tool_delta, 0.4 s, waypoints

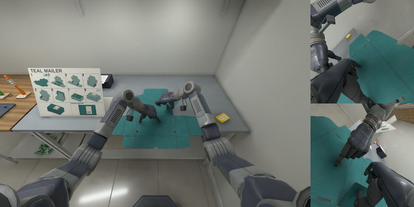R 60 555 522, -7 97 23, -98 -11 18, 31, tips 16 15 107, 16 78 107, 6 44 75, -10 40 67, -21 39 60. L -31 583 429, 1 100 8, -100 1 -2, 74, tips 15 15 122, 15 -105 124, 6 -44 74, -10 -40 66, -22 -39 60. Base. Camera 1396, 0 71 71, 100 0 0

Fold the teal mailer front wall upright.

R520448468483498516499t500500500i500499501m500500500r500501500l501500500 L502502516499501499486t501492502i499513503m500500500r500500501l501501500 B501500500
